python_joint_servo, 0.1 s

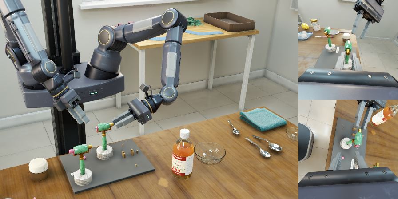R joints -13 34 -9 119 58 14 19, 461 -66 158, 32 47 -83, 87 21 45, 40. L joints 24 59 18 90 42 54 45, 501 53 140, -1 -94 -34, -100 1 0, 20. Torso joints 525. Base. Camera 1553 -327 794, -81 39 -45, 43 90 2
right.servo_j([-0.231, 0.590, -0.153, 2.080, 1.007, 0.239, 0.339])
right.gripper.move(0.040)
left.servo_j([0.426, 1.034, 0.314, 1.573, 0.731, 0.951, 0.778])
left.gripper.move(0.020)
torso.move(0.525)
base.move(0.000, 0.000, 0.000)

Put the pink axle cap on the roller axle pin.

right.servo_j([-0.207, 0.581, -0.081, 2.159, 0.909, 0.016, 0.149])
right.gripper.move(0.026)
left.servo_j([0.511, 1.139, 0.371, 1.520, 0.769, 1.058, 0.695])
